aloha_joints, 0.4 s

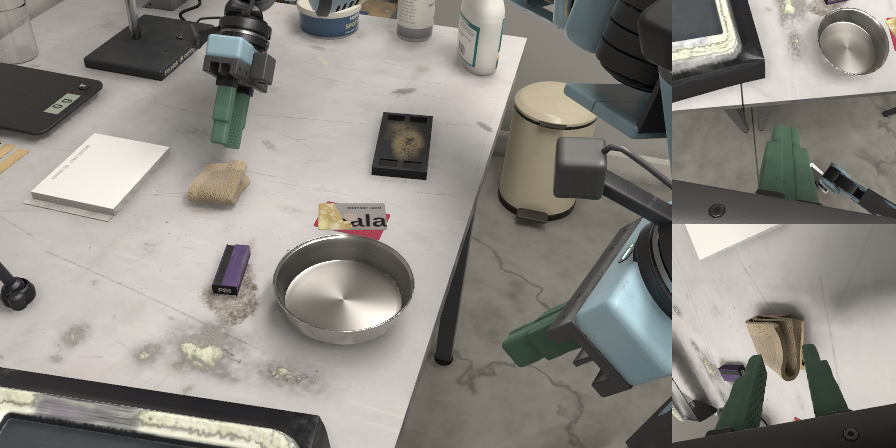R joints 131 100 -110 86 -55 67 22, 415 -586 57, 42 47 -78, -55 -54 -63, 32. L joints 115 25 -67 127 81 -82 39, 390 -23 207, 26 -51 -82, -89 -45 0, 0. Torso joints 400. Camera 647 211 567, -35 -70 -63, -90 44 1
[2.015, 0.443, -1.167, 2.225, 1.411, -1.425, 0.676, 0.00, 2.280, 1.743, -1.915, 1.502, -0.955, 1.177, 0.376, 0.29, 0.400]

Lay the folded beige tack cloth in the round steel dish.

[2.016, 0.443, -1.166, 2.225, 1.411, -1.425, 0.677, 0.00, 2.222, 1.754, -1.816, 1.615, -1.154, 1.147, 0.811, 0.40, 0.400]
